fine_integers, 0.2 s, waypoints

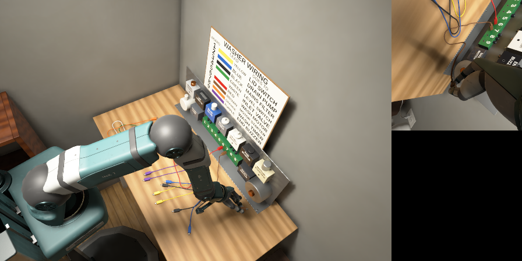R 543 -323 135, 22 -83 -52, 74 49 -46, 0, tips 15 35 124, 16 56 125, 7 45 64. Base. Camera 110 -425 1134, 44 40 -80, 73 -68 7
54278,-32325,13503,8389,21646,-10561,28,1524,3530,12368,1607,5582,12541,690,4535,6356,0,0,0

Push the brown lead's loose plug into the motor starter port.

55708,-30650,16559,4917,22326,-11436,10,1768,5922,11369,2103,3104,11344,689,4532,6338,7,0,-1
